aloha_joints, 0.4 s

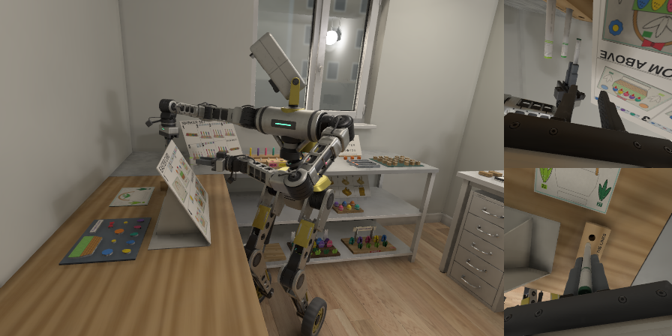R joints 108 94 -98 108 -89 98 -154, 337 -472 188, 3 -1 -100, -21 -98 0, 11. L joints 56 -3 -98 102 -33 -40 -92, 307 -286 177, 39 -92 0, 92 39 0, 34. Torso joints 356. Base. Camera 1081 583 495, -76 -58 -29, -61 79 4
[0.975, -0.052, -1.713, 1.774, -0.574, -0.691, -1.612, 0.31, 1.889, 1.640, -1.716, 1.882, -1.553, 1.711, -2.686, 0.10, 0.356, 0.000, 0.000, 0.000]

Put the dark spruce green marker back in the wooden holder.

[0.974, -0.052, -1.713, 1.774, -0.575, -0.691, -1.612, 0.31, 1.830, 1.661, -1.756, 1.861, -1.585, 1.615, -2.663, 0.00, 0.356, 0.000, 0.000, 0.000]
